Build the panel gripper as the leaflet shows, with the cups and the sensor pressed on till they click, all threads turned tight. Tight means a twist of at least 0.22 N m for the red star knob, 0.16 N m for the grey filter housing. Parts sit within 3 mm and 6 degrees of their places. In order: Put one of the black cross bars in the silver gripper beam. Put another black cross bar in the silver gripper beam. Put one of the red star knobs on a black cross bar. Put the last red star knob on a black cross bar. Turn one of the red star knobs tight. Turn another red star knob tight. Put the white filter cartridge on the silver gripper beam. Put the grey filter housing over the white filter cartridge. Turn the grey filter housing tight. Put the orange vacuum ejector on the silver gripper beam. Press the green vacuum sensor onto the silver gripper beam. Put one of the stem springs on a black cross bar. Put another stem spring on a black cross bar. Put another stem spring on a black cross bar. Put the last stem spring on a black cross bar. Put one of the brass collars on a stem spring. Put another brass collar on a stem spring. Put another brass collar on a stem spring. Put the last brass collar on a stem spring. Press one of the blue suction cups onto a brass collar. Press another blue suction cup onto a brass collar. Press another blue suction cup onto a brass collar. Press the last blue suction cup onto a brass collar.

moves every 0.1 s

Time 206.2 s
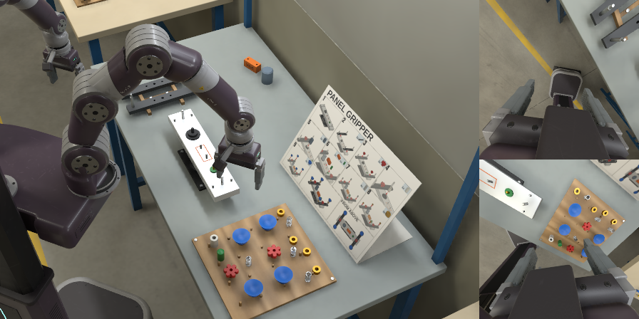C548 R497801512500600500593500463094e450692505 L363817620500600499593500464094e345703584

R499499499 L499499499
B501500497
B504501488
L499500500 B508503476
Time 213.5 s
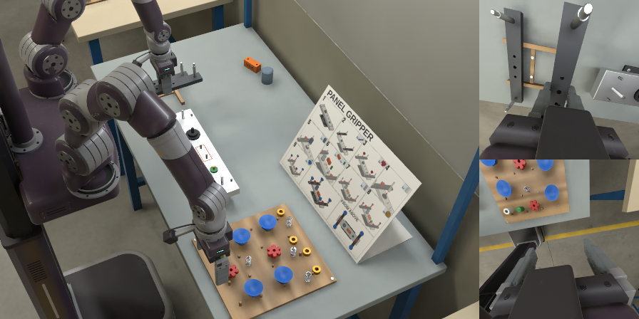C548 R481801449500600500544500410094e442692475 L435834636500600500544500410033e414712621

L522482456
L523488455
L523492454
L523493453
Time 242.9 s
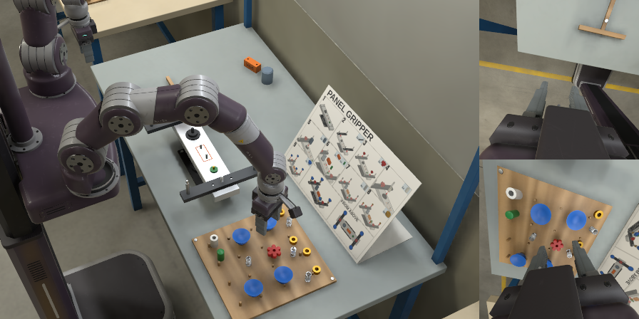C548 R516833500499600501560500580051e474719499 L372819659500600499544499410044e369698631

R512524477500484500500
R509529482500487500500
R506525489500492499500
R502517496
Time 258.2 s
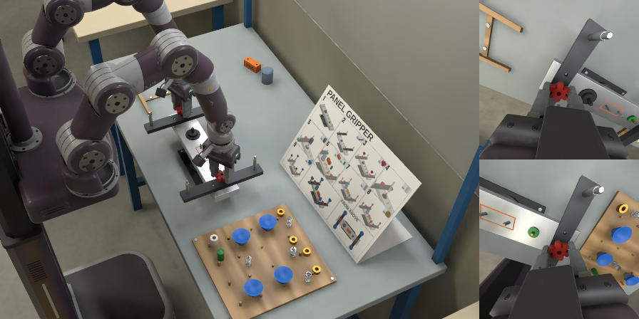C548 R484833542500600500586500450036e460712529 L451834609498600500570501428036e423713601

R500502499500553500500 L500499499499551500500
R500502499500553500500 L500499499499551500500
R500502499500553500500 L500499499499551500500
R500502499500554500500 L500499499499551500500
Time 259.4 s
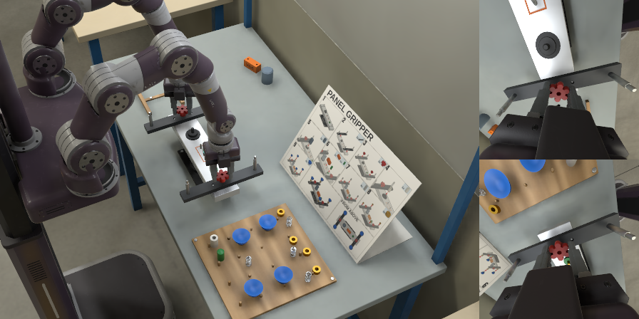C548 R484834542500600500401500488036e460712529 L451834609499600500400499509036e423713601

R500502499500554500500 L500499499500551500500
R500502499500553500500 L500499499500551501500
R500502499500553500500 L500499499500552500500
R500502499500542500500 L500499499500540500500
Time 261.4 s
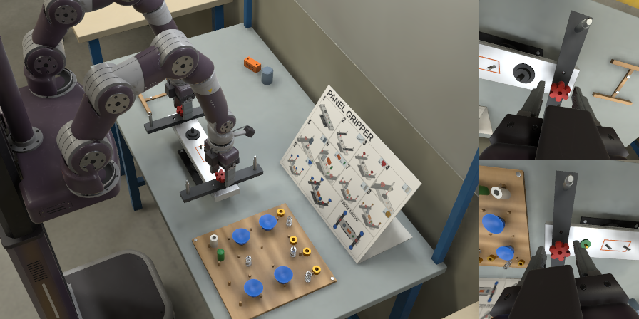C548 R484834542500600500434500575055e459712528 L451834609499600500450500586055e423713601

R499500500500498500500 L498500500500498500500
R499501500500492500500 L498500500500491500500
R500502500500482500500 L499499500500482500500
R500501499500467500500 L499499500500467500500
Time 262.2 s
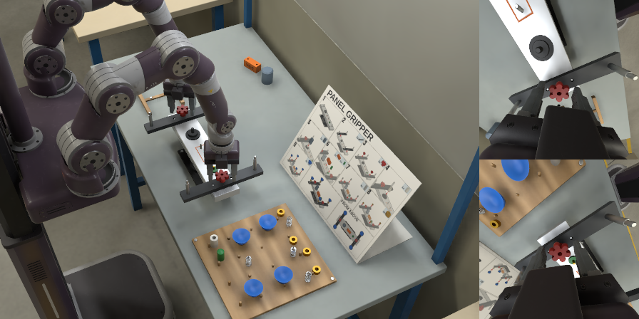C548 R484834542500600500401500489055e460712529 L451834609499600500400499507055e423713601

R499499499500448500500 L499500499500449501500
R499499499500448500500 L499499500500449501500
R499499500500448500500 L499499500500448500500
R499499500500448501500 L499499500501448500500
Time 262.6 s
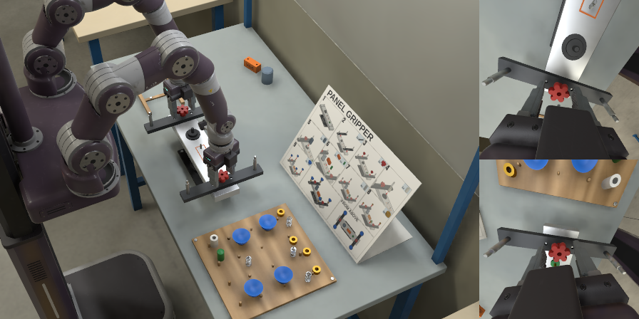C548 R484834542501600500438500422055e460712529 L451834609499600500424499435055e423713601

R499499500500449501500 L499499500500448500500
R500500499500449500500 L499499499500448500500
R499500499500448500500 L499499499500449500500
R499499500500448500500 L499499500500449500500
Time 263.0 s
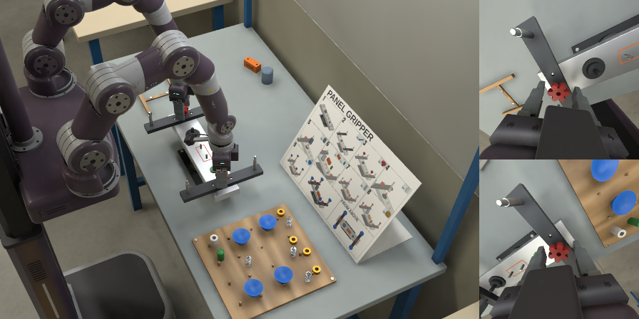C548 R484834542500600500511500401055e460712529 L451834609499600500492499400055e423713601

R499499500500448500500 L499500500500448500500
R499499500500448500500 L499500500500448500500
R499499500500449500500 L499499499500448500500
R499499499500449500500 L499499499500448500500
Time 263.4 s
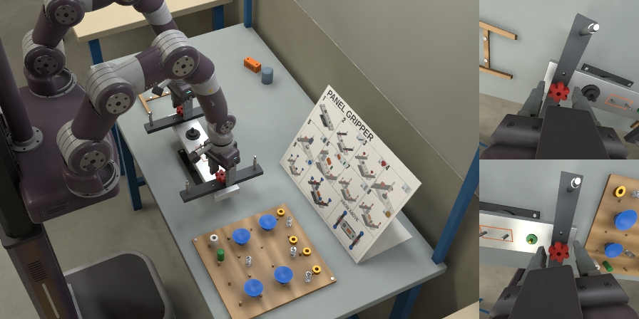C548 R484834542501600500578500437055e460712529 L451834609499600499565500424055e423713601

R499499499500448500500 L499499500500449500500
R499499500500448500500 L499499500500449500500
R499499500500448500500 L500499500500448500500
R499499500500448500500 L500499499500448500500
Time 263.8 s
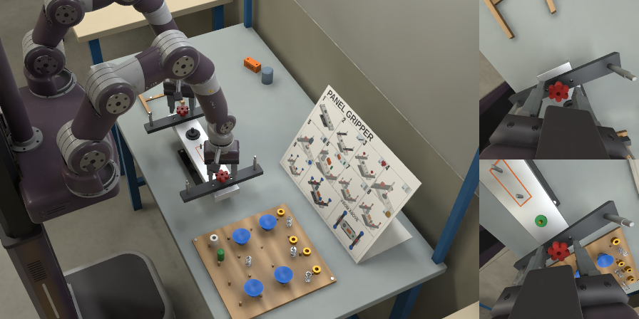C548 R484834542500600500599500511055e460712529 L451834609499600499600501493055e423713602

R499500499500449500500 L499499499500449500500
R499500499500449500500 L499499500500449500500
R499499500500448499500 L499499500501448500500
R499499500500448499500 L499499500501448500500
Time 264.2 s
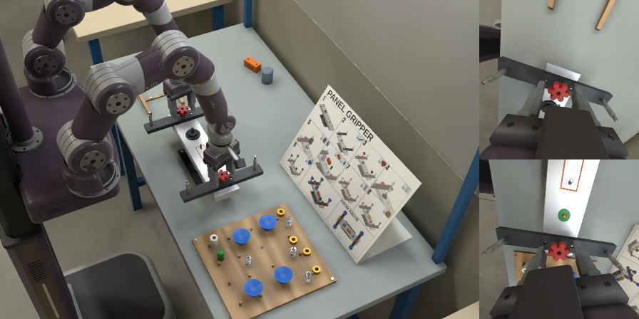C548 R484834542501600501562499578055e460712529 L451834609499600500576501565055e423713601

R499499500500453500500 L499499500500453500500
R499499500500473500500 L499500500500472500500
R499499500500491500500
L499499499
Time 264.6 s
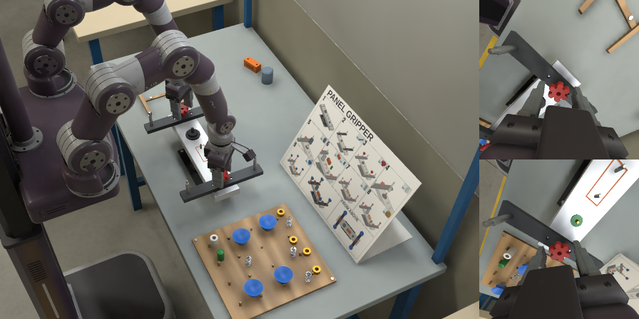C548 R484834542500600500532500595055e460712529 L451834609499600499549501587055e423713601

R499499499500501500460 L499499499500500499460
R499499499500501500460 L499499500500500500460
R499499500500500500460 L499499500500500500460
R499499499500500500490 L499499500500500500490
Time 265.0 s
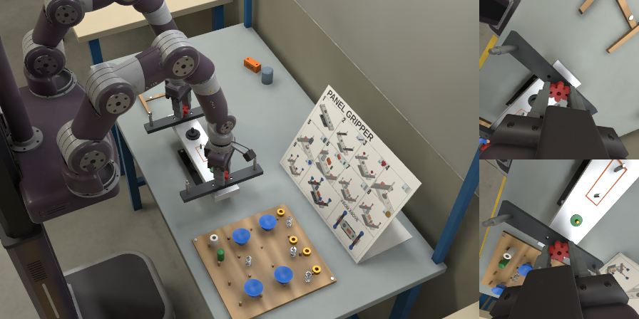C548 R484834542500600500532499595036e460712529 L451834609499600499549501587036e423713601

R499499499500505500490 L499499500500506500490
R499499499500525500490 L499499500500525500490
R499499499500544500500 L499499500500544500500
R499499499500552500500 L499499500500552500500
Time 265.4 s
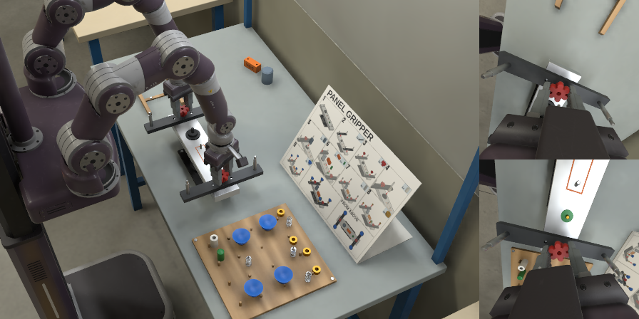C548 R484834542500600500570499571036e460712529 L451834609499600499582501557036e423713601

R499499499500553500500 L499499500500553500500
R499499500500553500500 L499499500500554500500
R500499500500553500500 L499499500500554500500
R500499500500553500500 L499499500500554500500
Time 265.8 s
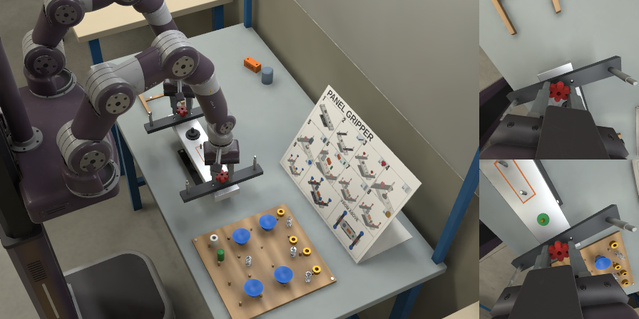C548 R484834542500600500600500499036e460712529 L451834609499600499598501480036e423713601

R500499500500553499500 L500499500500553500500
R500499500500553499500 L500499500500553500500
R500499500500554500500 L500499500500554500500
R500499500500553500500 L500499500499554500500
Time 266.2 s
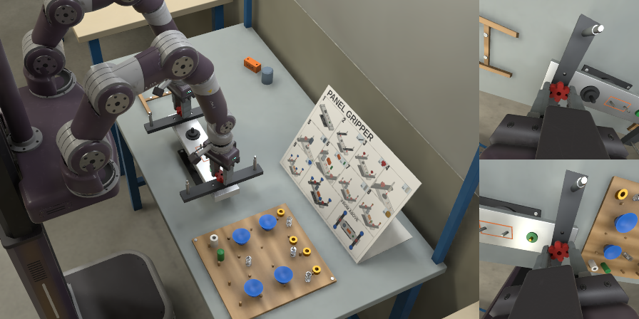C548 R484834542500600500575500434036e460712529 L450834609499600500561501421036e423713601

R501499499500553499500 L500499500499553500500
R501499499500553500500 L500499500500553500500
R501499499500553500500 L500499500500553500500
R501500499500553500500 L500499500500553500500
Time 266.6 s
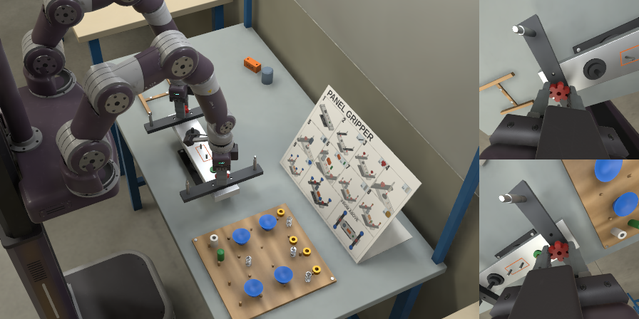C548 R484834542500600500495500400036e460713529 L450834609499600500476500403036e423713601

R501500499500554500500 L500499499500554500500
R501500499500553500500 L500499499500554500500
R501500498500553500500 L500499499500553500500
R501500498500553500500 L500499499500553500500
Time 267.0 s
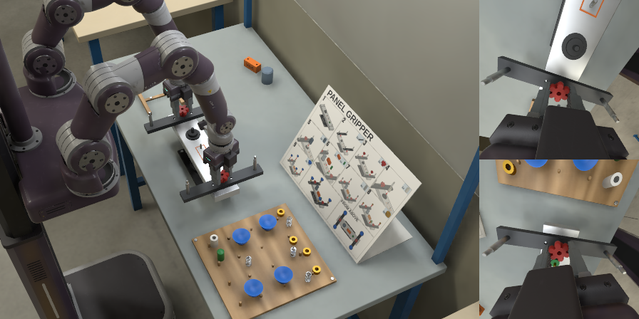C548 R484835542500600501424500435036e460713529 L451834609499600500413499451036e424713601

R500500498500553500500 L500499499500553500500
R500500498500553500500 L500499499500554500500
R500500498500553500500 L500499499500554500500
R500500498500553500500 L500499499500553500500
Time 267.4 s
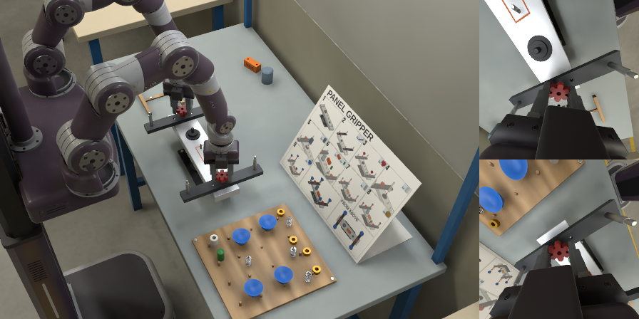C548 R484835542500600501400500509036e460713529 L451834609499600500404499529036e424713601

R500500498500553500500 L499499499500553500500
R500500498500554500500 L499499499500554500500
R499500498500548500500 L499499499500548500500
R499500498500528500500 L499499499500528500500
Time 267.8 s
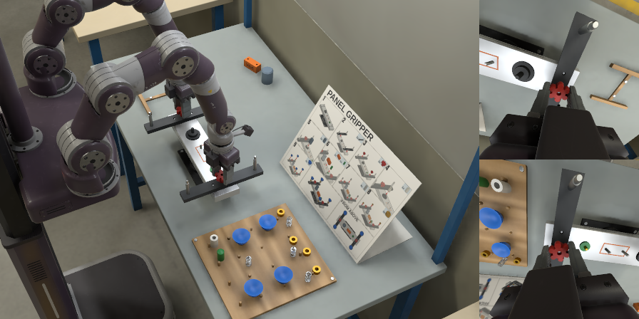C548 R484835542501600501432500573036e460712529 L451834609500600500448500585036e423713601

R499500498500510500500 L499499499500510500500
hold
hold
R499499499500500500500
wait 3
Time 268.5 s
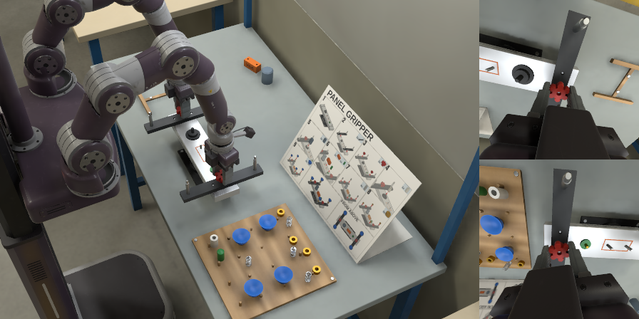C548 R484835542501600501435500576036e460712529 L451834609500600500451500587036e423713601

R499499499500500500519 L499499499500500500519
hold
hold
hold
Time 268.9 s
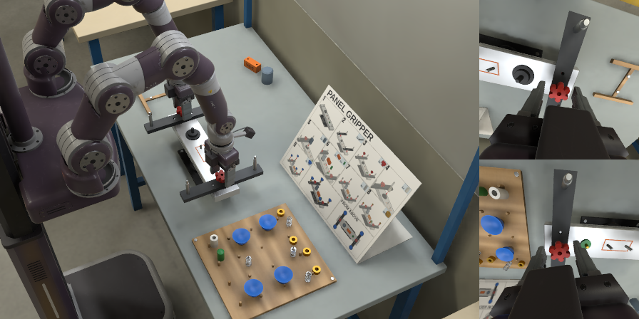C548 R484835542500600501435500576055e460712529 L451834609500600500451500587055e423713601

R499500500500499500500 L499499500500499500500
R499500500500492500500 L499499500500493500500
R499499500500483500500 L499499500500484500500
R499499499500469500500 L499500500500469500500
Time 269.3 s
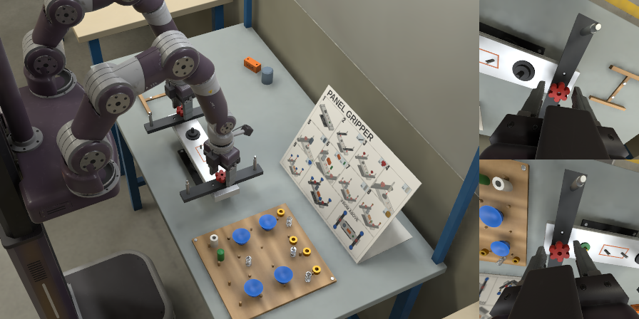C548 R484835542500600501426500567055e460713529 L451834609500600500441500581055e423713601

R499499499500456500500 L499500500500456500500
R499499500500450500500 L499499500500450500500
R499499500500448500500 L499499499500448500500
R499499500500448500500 L499499499500448500500
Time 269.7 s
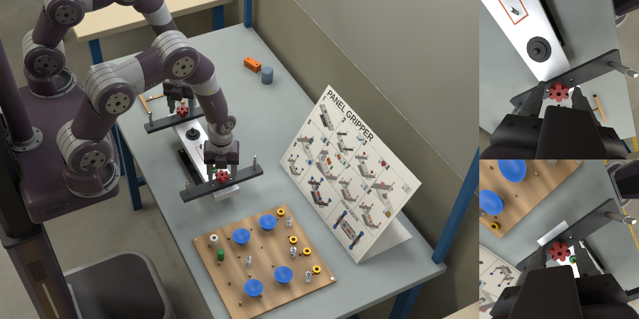C548 R484835542500600500400500492055e460713529 L451834609499600500401499512055e423713601

R499499499500449500500 L499499500500449500500
R499499499500448500500 L499499500500449501500
R499500500500448500500 L499499500500448501500
R499500500500449500500 L500499500500448500500
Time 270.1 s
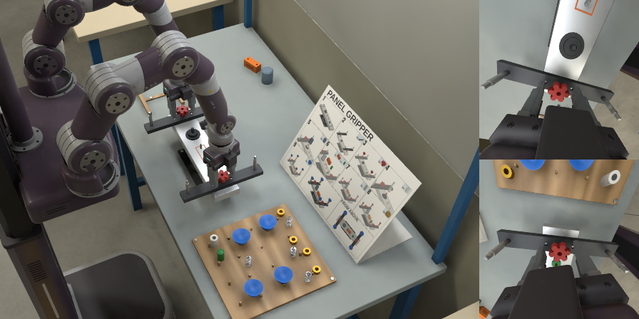C548 R484835542500600500435500424055e460713529 L451834609498600500421499439055e424713601

R499499499500449500500 L500499500500448500500
R499499499500448500500 L499499499500448500500
R499499500500448500500 L499499499500449500500
R499499500500448500500 L499500499500449500500
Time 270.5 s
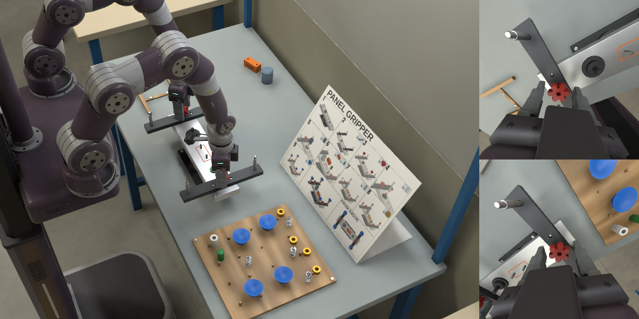C548 R484835542501600500507500400055e460713529 L451834609499600499487499401055e423713601

R499499500499448500500 L499500500500448500500
R499499500499448500500 L499499500500448500500
R499499500500449500500 L499499500500448500500
R499499499500449500500 L499499500500448500500
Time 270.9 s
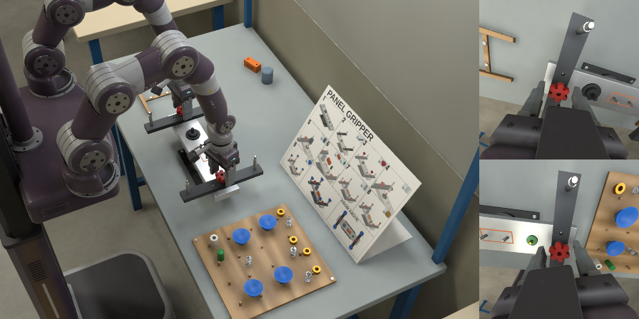C548 R484835542501600500575500434055e460712529 L451834609499600499561500421055e424713602

R499499499500448500500 L499499499500449500500
R499499500500448500500 L499499499500449500500
R499500500500448500500 L499499500500448500500
R500500500500449500500 L499499500500448500500
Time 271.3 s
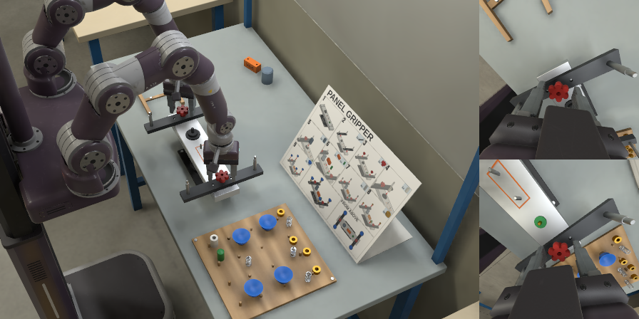C548 R484835542500600500600499507055e460713529 L451834609499600499599501487055e424713602

R500499500500449500500 L499499500500448500500
R499499499500448500500 L499500499500449500500
R499499499500448500500 L499500499500449500500
R499499500500449499500 L499499500500448500500
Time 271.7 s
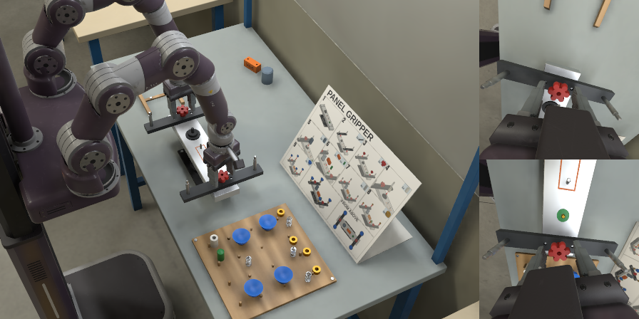C548 R484835542500600500566500575055e460713529 L451834609499600499579501561055e424713602

R499499500500451499500 L499499500500451500500
R499499500500468500500 L499499500500468500500
R499499500500488500500
hold
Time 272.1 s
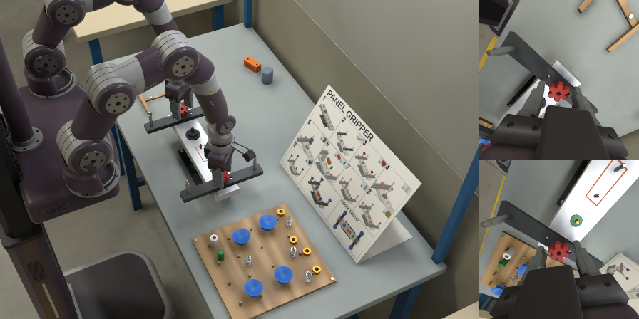C548 R484835542501600500532499595055e460713529 L451834609499600499551501586055e424713602

R499499499500500500460 L499499499500500500460
R499499499500500500460 L499499499500500500460
R499499500500501500460 L499499500501500500460
R499499500500501500490 L499499500501500500490
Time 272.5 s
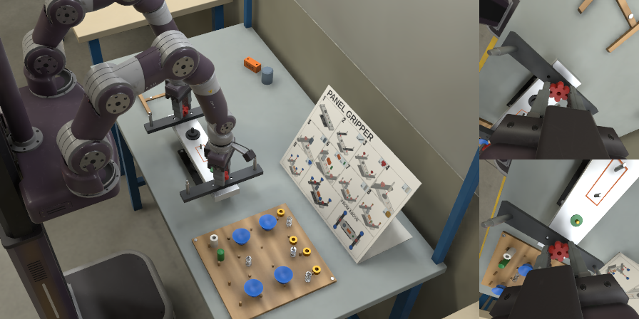C548 R484835542500600500533500594036e460712529 L451834609499600499550501586036e424713602

R499499500500502500490 L499500500500503500490
R499499500500520500490 L499500500500521500490
R499499500501541500500 L499500500500541500500
R499500500500551500500 L499500500500551500500
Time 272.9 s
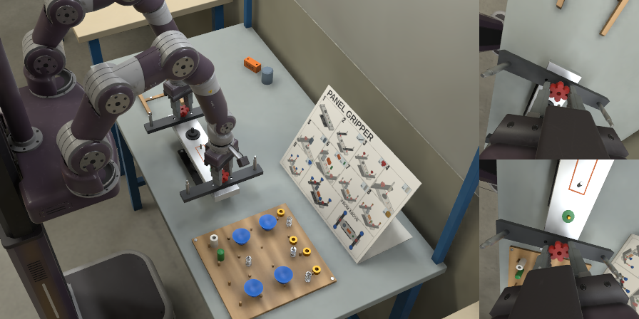C548 R484835542501600500568499574036e460713529 L451834609499600499581501559036e424713602

R499500500500553500500 L499500500500553500500
R499500500501553500500 L499500500500553500500
R499500500500553500500 L499500500500553500500
R499500500500553500500 L499500500500553500500
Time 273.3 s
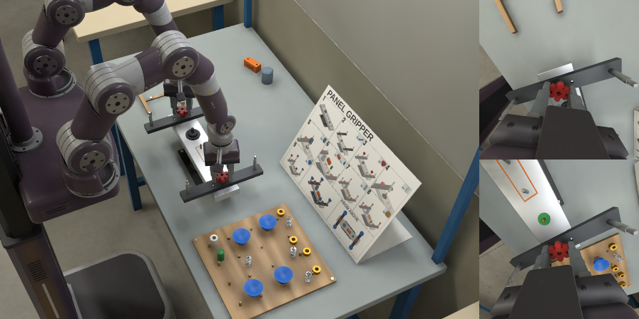C548 R484835542500600500600500503036e460713529 L451834609499600500598501483036e424713601

R500500500500553499500 L500500500500553500500
R500500500500553499500 L500500500499553500500
R500500500500553499500 L500500500499553500500
R500500500500553500500 L500500500500553500500
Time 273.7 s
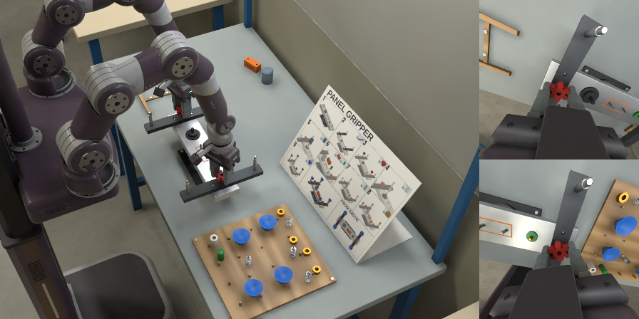C548 R484835542500600500571500430036e460713529 L450834609499600500556500417036e424713601

R500500500500553499500 L500500500500553500500
R500500500500553499500 L500500500500553500500
R500500500500553500500 L500500500500553500500
R500500500500554500500 L500500500499554500500
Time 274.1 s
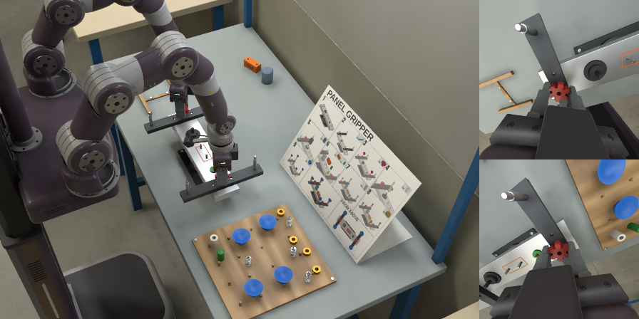C548 R484835542500600500499500400036e460713529 L450834609499600500479500402036e424713601

R500500499500554499500 L500500499499554500500
R500500499500553499500 L500500499499553500500
R500500499500553500500 L500500499499553500500
R500500499500553500500 L500500499499553500500
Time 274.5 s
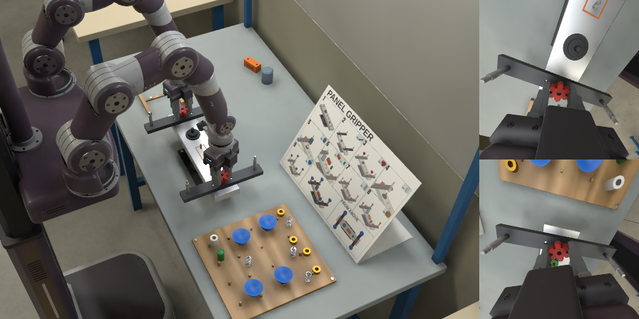C548 R484835542500600501427500432036e460713529 L451834609499600500415499448036e424713601

R500500499499553500500 L500500499499553500500
R500500499499553500500 L500500499500553500500
R500500499500553500500 L500500499500553500500
R500500499500553500500 L500500499500553500500
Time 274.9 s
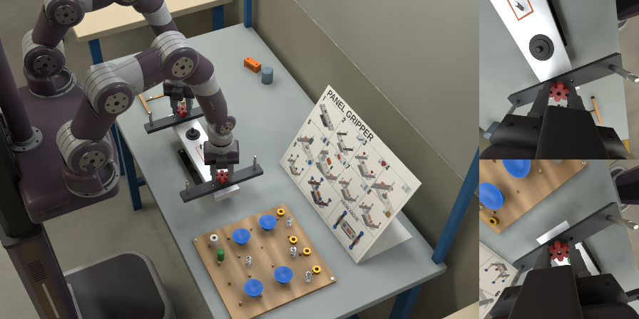C548 R484835542500600501400500505036e460713528 L451834609500600500403499525036e424713601

R500500499500553500500 L500500499500554500500
R499500499500553500500 L499500499500553500500
R499500499500551500500 L499500499500551500500
R499500499500533500500 L499500499500533500500
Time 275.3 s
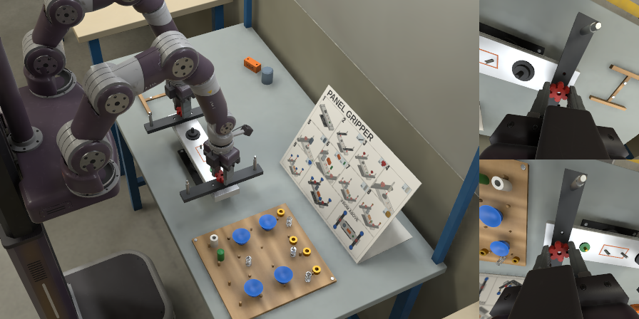C548 R484835542501600501430500572036e460713528 L451834609500600500447500585036e424713601

R499500499500512500500 L499500499500512500500
hold
hold
R499500499500500500519 L499500499500500500519
hold
